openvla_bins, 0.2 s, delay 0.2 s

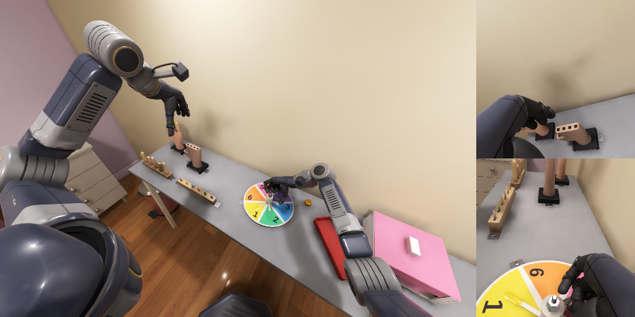R 144 170 697, -39 84 37, -61 -54 58, 23, tips 17 21 106, 17 73 108, 7 44 74, -10 41 66, -21 39 59. L -187 -116 504, 0 73 68, -14 68 -72, 96, tips 15 12 123, 21 -106 124, 4 -106 125, -13 -107 122, -28 -104 102. Base. Camera 654, 0 -73 -68

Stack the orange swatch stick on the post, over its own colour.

157 131 107 128 149 147 64 128 128 128 128 128 128 128 128 128 128 128 128 128 128 128 128 128 128 128 128 128 255 128 128 128 128 128 128 128 128 128 128 128 128 128 128 128 128 128 128
